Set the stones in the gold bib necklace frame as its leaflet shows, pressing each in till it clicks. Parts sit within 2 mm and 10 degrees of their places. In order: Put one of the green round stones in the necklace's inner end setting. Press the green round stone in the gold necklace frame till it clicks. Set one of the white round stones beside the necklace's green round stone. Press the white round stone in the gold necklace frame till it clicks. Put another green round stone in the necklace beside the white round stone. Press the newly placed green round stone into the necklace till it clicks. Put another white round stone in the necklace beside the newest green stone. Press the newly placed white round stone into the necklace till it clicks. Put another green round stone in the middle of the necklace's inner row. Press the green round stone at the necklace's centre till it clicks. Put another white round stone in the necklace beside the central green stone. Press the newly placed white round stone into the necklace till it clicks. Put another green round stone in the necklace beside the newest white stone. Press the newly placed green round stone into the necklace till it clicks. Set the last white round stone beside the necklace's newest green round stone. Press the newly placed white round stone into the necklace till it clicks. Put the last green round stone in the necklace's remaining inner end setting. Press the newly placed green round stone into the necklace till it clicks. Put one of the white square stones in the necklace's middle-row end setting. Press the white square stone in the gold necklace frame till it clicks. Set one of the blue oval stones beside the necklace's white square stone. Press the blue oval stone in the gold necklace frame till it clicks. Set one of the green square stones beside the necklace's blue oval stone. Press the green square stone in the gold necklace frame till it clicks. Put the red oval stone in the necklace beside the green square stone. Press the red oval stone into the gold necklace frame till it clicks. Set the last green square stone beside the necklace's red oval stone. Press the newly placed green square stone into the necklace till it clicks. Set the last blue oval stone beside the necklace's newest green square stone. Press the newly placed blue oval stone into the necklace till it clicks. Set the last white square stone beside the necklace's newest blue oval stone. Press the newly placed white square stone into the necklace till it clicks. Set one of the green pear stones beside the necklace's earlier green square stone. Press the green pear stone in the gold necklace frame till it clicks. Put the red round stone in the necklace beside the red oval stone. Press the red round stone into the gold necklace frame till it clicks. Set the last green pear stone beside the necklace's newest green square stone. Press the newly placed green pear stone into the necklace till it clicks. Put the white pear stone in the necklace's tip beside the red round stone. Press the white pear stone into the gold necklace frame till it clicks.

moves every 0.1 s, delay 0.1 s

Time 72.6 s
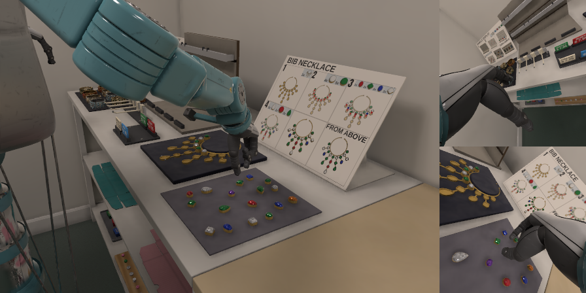C523 R514592429500600501555500583014t516527624i515567625m506543574e473514350 L350547533500600500449500414096t515512623i521394624m504394625e282541491

R519505454499498500500e509466494
R519507456500498500500e501480493
R519508458500498500500e488505489
R515508466500498500500e482518488
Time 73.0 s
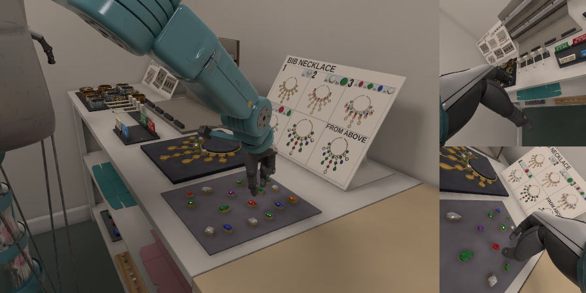C523 R522594410500600500552500585014t516527624i515567625m506543574e475501346 L350547533500600500449500414096t515512623i521394624m504394625e282541491

R509507476500497500500e485519493
R505504487e491512497
R502502495e496506499
Re500501500
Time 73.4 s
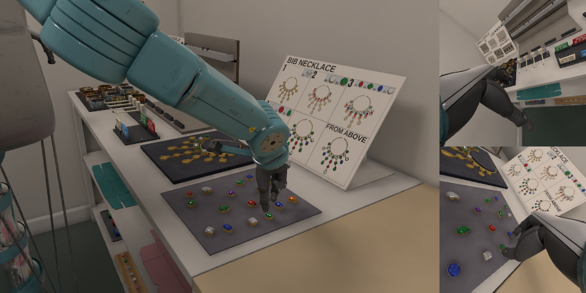C523 R526596401500600501550500587014t516527624i515567625m506543574e469508343 L350547533500600500449500414096t515512623i521394624m504394625e282541491

R500501499
hold
hold
R500509501
R500518501500501500500
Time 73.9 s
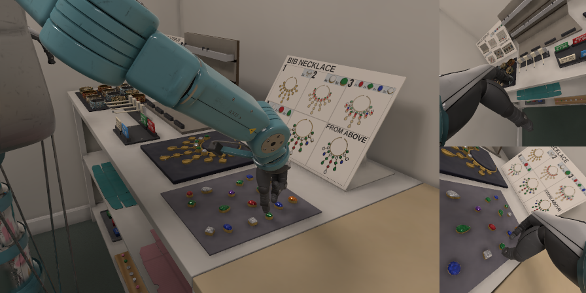C523 R526596400500600500550500587014t516527624i515567625m506543574e469508343 L350547533500600500449500414096t515512623i521394624m504394625e282541491

R501517500
R500511500
R499506500
hold
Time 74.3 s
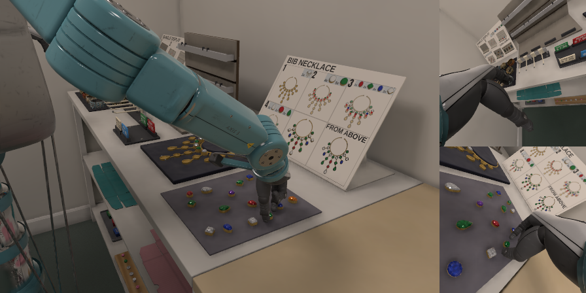C523 R526603401500600500551500586014t516527624i515567625m506543574e468514345 L350547533500600500449500414096t515512623i521394624m504394625e282541491

hold
Rt500505499i501496499m500500499
Rt500509498i501492498m500500497
Rt500507499i501493499
Rm500500497
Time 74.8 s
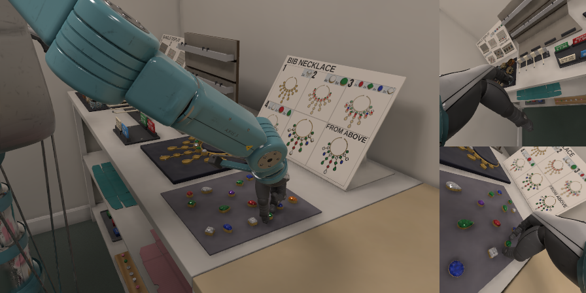C523 R526603401500600500551500586008t516530624i516564624m506543573e468514345 L350547533500600500449500414096t515512623i521394624m504394625e282541491

Rt500500501i500500501m500500497
Rt500501500i500499500m500500497
Rt500502500i500498500m500500497
Rt500503499
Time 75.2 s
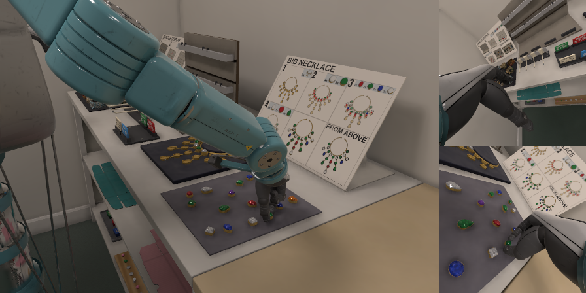C523 R526603401500600500551500586005t515532624i516562625m506543569e468514345 L350547533500600500449500414096t515512623i521394624m504394625e282541491

Rm500501498
R500499500t500503499i500497499
R500493500500499500500
R500487503500498500500
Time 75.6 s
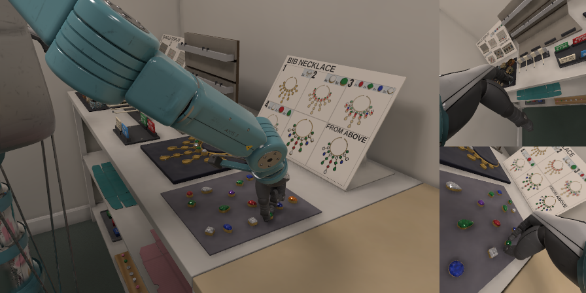C523 R526603401500600500551500586004t515533623i516561625m506544566e468514345 L350547533500600500449500414096t515512623i521394624m504394625e282541491

R494483515500498500500
R488482529500497500500e521469506
R483485539500497500500e524472513
R481489543500497501500e518487515
